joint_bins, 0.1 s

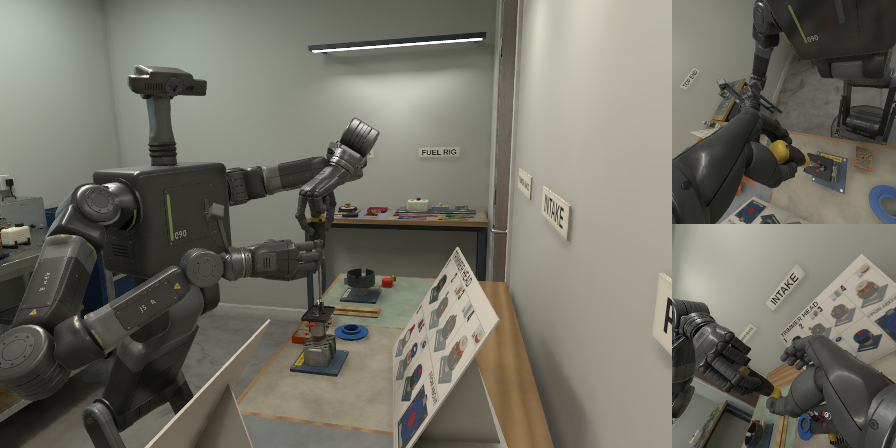R joints 32 44 -40 130 51 -27 96, 394 -2 1182, -7 100 -5, 100 7 0, 61, tips 15 9 125, 21 84 125, 4 85 125, -12 85 121, -27 87 109. L joints 100 34 -80 91 132 -88 -61, 386 75 1205, 0 0 -100, 56 83 0, 27, tips 15 -25 124, 24 -66 125, 6 -67 126, -10 -41 56, -22 -41 51. Torso joints 383. Base. Camera 928 -793 1420, -48 85 -20, 87 49 -3

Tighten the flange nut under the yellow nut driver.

128 128 128 128 128 128 128 161 128 128 128 128 128 128 128 128 128 128 128 128 128 128 128 129 123 125 122 131 119 112 30 128 127 128 128 129 128 128 129 128 128 128 128 128 128 128 128 128 128 128
